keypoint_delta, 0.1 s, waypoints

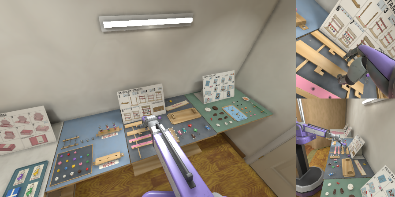R -26 828 587, 0 100 0, -31 0 95, 56, tips 15 12 122, 24 83 123, 6 83 123, -9 31 79, -18 32 70. Base. Camera 876, 0 66 75, 100 0 0

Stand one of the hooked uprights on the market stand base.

R500522488501500496499500504t500500500i501500500m500499500r500500500l501500500
